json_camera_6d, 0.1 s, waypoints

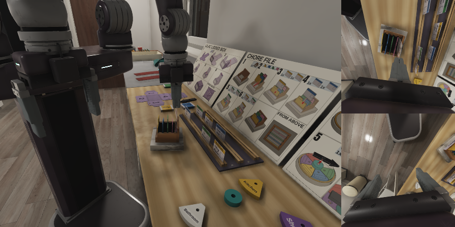R -193 8 349, 0 90 44, 62 -35 71, 94. L 18 -33 570, 4 90 44, 100 -6 5, 0. Base. Camera 1140, 0 -90 -44
{"right": {"position": [-0.193, 0.008, 0.349], "rotation": [-0.787, -0.275, 0.552, 0.617, -0.347, 0.706], "gripper": 0.094}, "left": {"position": [0.018, -0.033, 0.570], "rotation": [-0.074, -0.439, 0.895, 0.997, -0.065, 0.051], "gripper": 0.000}, "base": [0.000, 0.000, 0.000]}

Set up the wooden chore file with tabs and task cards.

{"right": {"position": [-0.193, 0.007, 0.349], "rotation": [-0.787, -0.274, 0.553, 0.617, -0.347, 0.706], "gripper": 0.094}, "left": {"position": [0.012, -0.030, 0.574], "rotation": [-0.084, -0.443, 0.892, 0.996, -0.060, 0.064], "gripper": 0.000}, "base": [0.001, 0.000, -0.001]}
